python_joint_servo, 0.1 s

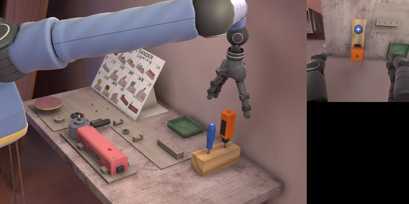R joints 116 50 -125 89 -77 16 46, 816 -489 258, 0 -1 -100, 17 98 -1, 152, tips 0 -92 177, 15 90 178, -15 90 178. Torso joints 779. Base. Camera -508 -1361 1026, 65 62 -45, 71 -71 5
arm.servo_j([2.022, 0.878, -2.174, 1.554, -1.337, 0.274, 0.796])
arm.gripper.move(0.152)
arm.move_thumb(0.000, -0.092, 0.177)
arm.move_index(0.015, 0.090, 0.178)
arm.move_middle(-0.015, 0.090, 0.178)
torso.move(0.779)
base.move(0.000, 0.000, 0.000)

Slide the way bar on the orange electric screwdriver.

arm.move_thumb(0.000, -0.093, 0.176)
arm.move_middle(-0.015, 0.091, 0.179)
